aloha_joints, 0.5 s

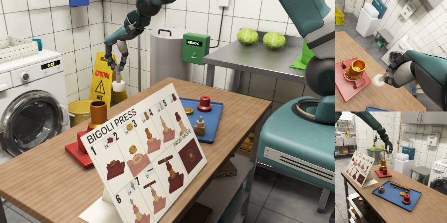R joints -10 29 95 20 0, 673 126 286, 0 0 -100, 98 18 0, 14, tips 15 32 124, 22 60 125, 4 61 125. Torso joints 725. Base. Camera -86 809 617, 56 -70 -44, -78 -63 3
[-0.178, 0.499, 1.654, 0.344, -0.007, 0.14, 0.015, 0.032, 0.124, 0.022, 0.060, 0.125, 0.004, 0.061, 0.125, 0.725, 0.000, 0.000, 0.000]

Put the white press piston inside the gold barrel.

[-0.316, 0.560, 1.552, 0.387, 0.008, 0.00, 0.017, 0.050, 0.118, 0.020, 0.047, 0.121, 0.005, 0.055, 0.122, 0.725, 0.000, 0.000, -0.001]
